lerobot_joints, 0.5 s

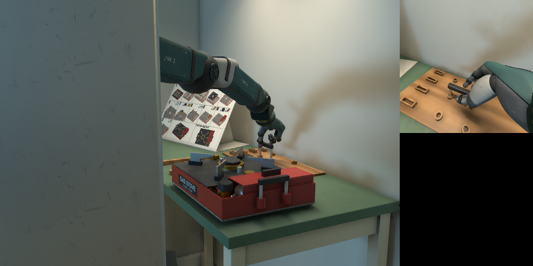R joints 37 92 20 21 45, 750 -484 70, 50 16 -85, 31 -95 0, 14, tips 15 26 125, 15 67 126, 6 44 74. Torso joints 728. Base. Camera -615 -114 383, 98 -10 -19, -11 -99 -1
{"j1.pos": 37.4, "j2.pos": 92.4, "j3.pos": 19.8, "j4.pos": 20.7, "j5.pos": 45.4, "grip.pos": 15, "thumb_x.pos": 15.1, "thumb_y.pos": 26.2, "thumb_z.pos": 124.9, "index_x.pos": 15.4, "index_y.pos": 66.9, "index_z.pos": 125.6, "middle_x.pos": 5.8, "middle_y.pos": 43.9, "middle_z.pos": 74.2, "t1.pos": 728.1, "forward.pos": 0.0, "left.pos": 0.0, "turn_left.pos": 0.0}

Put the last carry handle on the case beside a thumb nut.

{"j1.pos": 37.5, "j2.pos": 92.8, "j3.pos": 19.1, "j4.pos": 21.0, "j5.pos": 45.3, "grip.pos": 6, "thumb_x.pos": 15.1, "thumb_y.pos": 33.2, "thumb_z.pos": 124.9, "index_x.pos": 15.4, "index_y.pos": 61.9, "index_z.pos": 125.6, "middle_x.pos": 5.7, "middle_y.pos": 43.8, "middle_z.pos": 74.2, "t1.pos": 728.1, "forward.pos": 0.0, "left.pos": 0.0, "turn_left.pos": 0.0}
